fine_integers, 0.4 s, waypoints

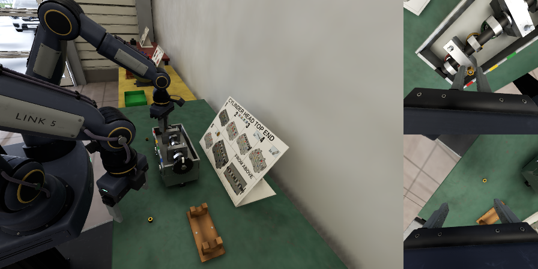R 292 -280 206, 0 0 -100, 76 65 0, 93. L 488 65 170, 0 0 -100, -79 -61 0, 21. Base. Camera 297 -611 629, 41 71 -58, 88 -46 5
29152,-28015,20588,13188,28493,69,9296,48830,6473,16998,-28158,13895,54,2101,0,0,0

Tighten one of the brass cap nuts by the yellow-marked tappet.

29166,-27999,20589,13190,28497,67,9296,48846,6479,16937,-28183,13837,72,1,-3,4,0
